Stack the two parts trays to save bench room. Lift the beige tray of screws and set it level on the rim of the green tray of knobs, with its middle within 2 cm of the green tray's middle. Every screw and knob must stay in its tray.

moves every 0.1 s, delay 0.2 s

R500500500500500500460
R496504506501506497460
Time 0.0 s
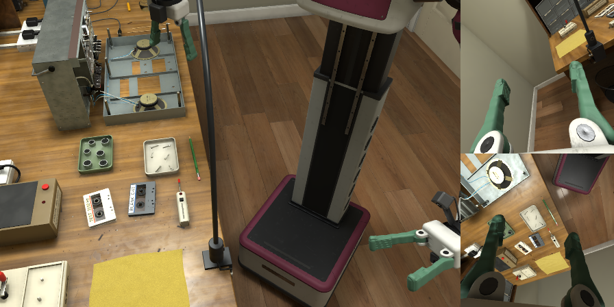C546 R464637467500600500582500443100e463535504 L567663340405507471476540588100e633641411

R490510515502515493460
R484517527503523489500
R481521538505529486460
R480521543505532485460
R481518545504532485460
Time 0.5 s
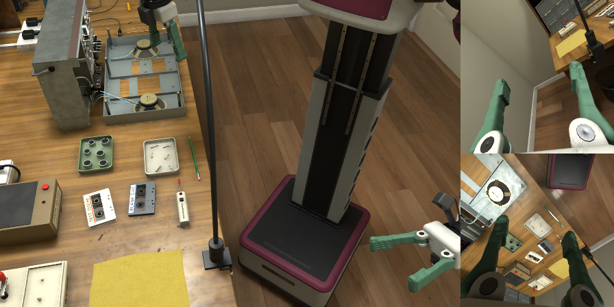C546 R459642475513599502564493424085e460543514 L567663340405507471476540588100e633641411

R483515545502530486460
R483512546501529487463
R484510548501528488500
R486508548500528489500
R489506549499529490500
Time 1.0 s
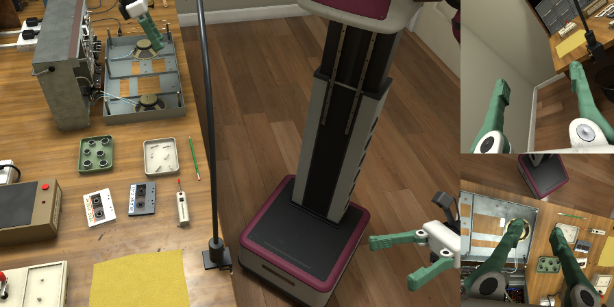C546 R449651500539592490508485401041e464563536 L567663340405507471476540588100e633641411

R492504550499529490500
R497502550499530491500
R501501549498531492500
R505500547497530493500
R510499543495528495500
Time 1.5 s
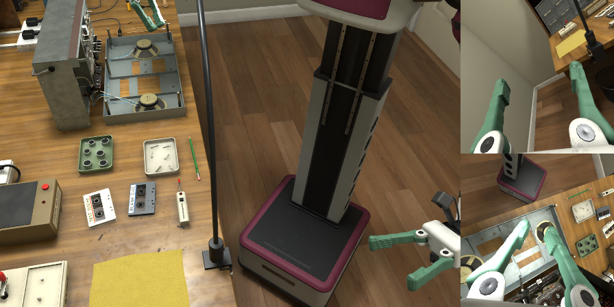C546 R446653528542582462451486414026e474578549 L567663340405507471476540588100e633641411

R513499538494526496500
R516500533493525497500
R519502526492523498500
R521504521491521498500
R522506515490519499500
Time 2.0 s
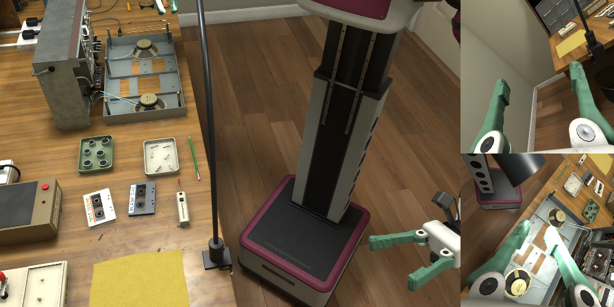C546 R453653549522573435414483451026e487587557 L567663340405507471476540588100e633641411

R523508509489517500500
R524511502488516500500
R523513496488516501500
R522516488487515501500
R520518481487515501500
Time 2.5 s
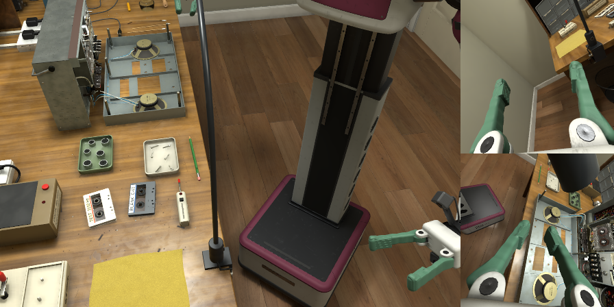C546 R465657554497557418403477488026e503596561 L567663340405507471476540588100e633641411

R515521471488515500500
R510522462489516500500
R504521456492516499500
R498519453496515498500
R492516452499514497500
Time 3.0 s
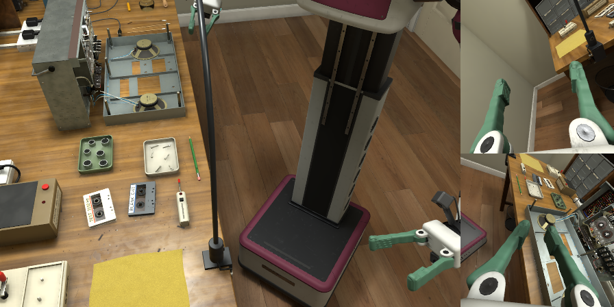C546 R474668539471537412405477522026e521604561 L567663340405507471476540588100e633641411

R488513451501513497500
R486511451503513496500
R485508451505513495500
R484504451505513495500
R484502451505513495500
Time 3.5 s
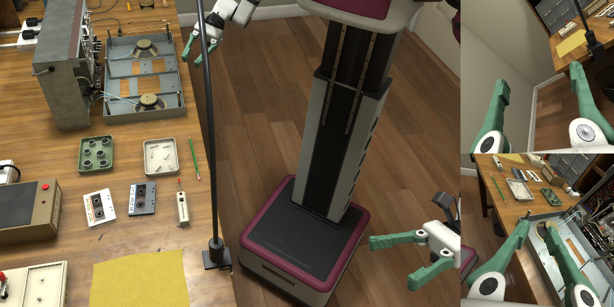C546 R468676512451539422413482546026e533607559 L567663340405507471476540588100e633641411

R485500451505513494500
R486498451505513493500
R486498452505514491500
R485500452504516488500
R488507455503517485500
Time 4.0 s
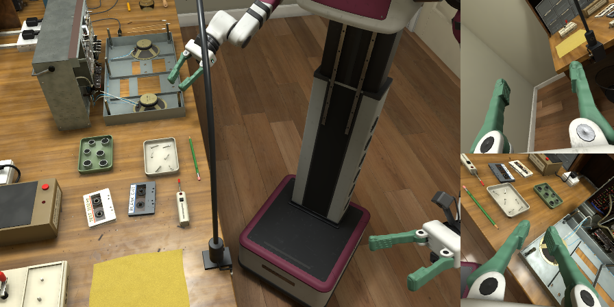C546 R459677485438551441426487566026e541621548 L567663340405507471476540588100e633641411

R492514461502519483500
R495519471503520483500
R498523481504521484500
R499524489504521486500
R500524495505521488500
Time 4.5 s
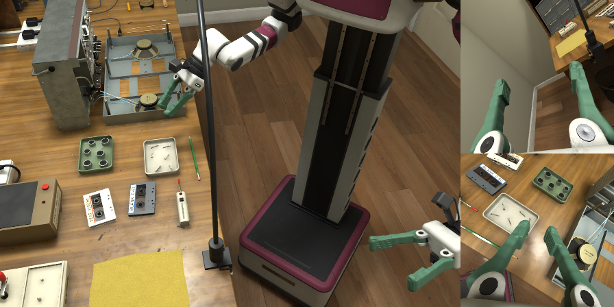C546 R454683464439571466452501587026e538641519 L567663340405507471476540588100e633641411

R500519498504518491500
R500512500503513495500
R500506501502507498500
hold
R500500500
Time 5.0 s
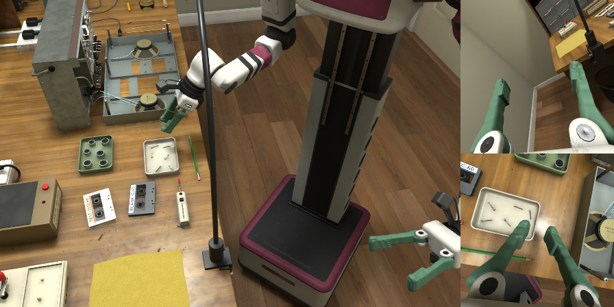C546 R454692461445583490482500598026e533647504 L567663340405507471476540588100e633641411

hold
R499500500500500500489
R497507499
R493519498501499500500
R489525497
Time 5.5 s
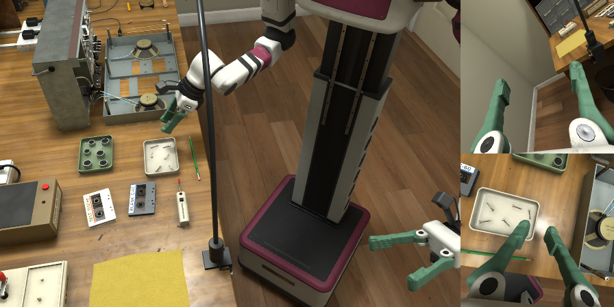C546 R454693461445583490483500599026e533647503 L567663340405507471476540588100e633641411

R487523497
R489517498
R493511499
R497506500
R499502500
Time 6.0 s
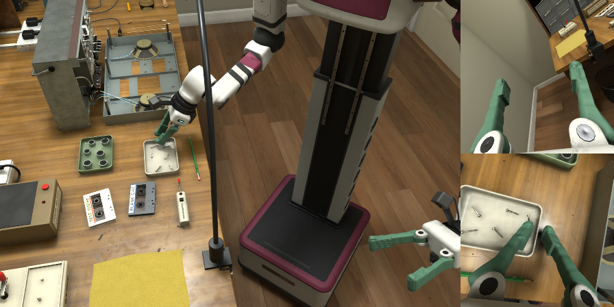C546 R448704460445583491482499598015e525648502 L567663340405507471476540588100e633641411

hold
R500500500499500499485
hold
R500500500500500500500
hold
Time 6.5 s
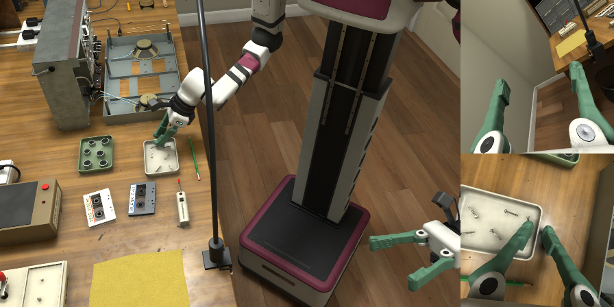C546 R448705460445583490482500598015e524648503 L567663340405507471476540588100e633641411

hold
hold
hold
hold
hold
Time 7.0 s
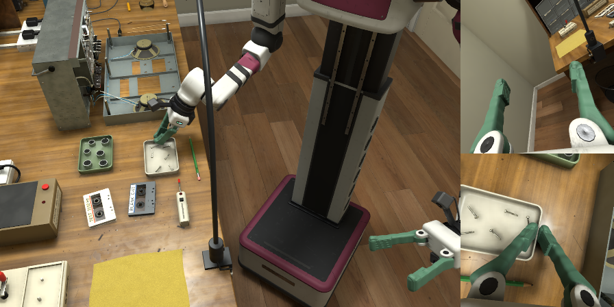C546 R448705460445583490482500598001e524648503 L567663340405507471476540588100e633641411

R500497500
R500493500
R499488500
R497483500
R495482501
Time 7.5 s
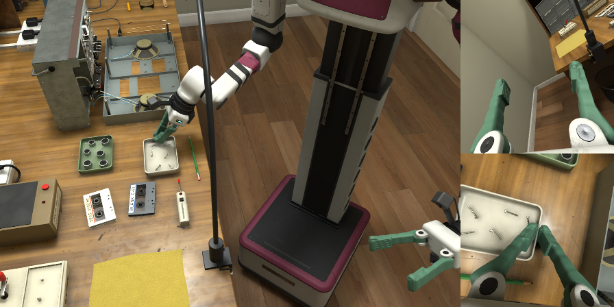C546 R448703460445583490482500598001e524648503 L567663340405507471476540588100e633641411

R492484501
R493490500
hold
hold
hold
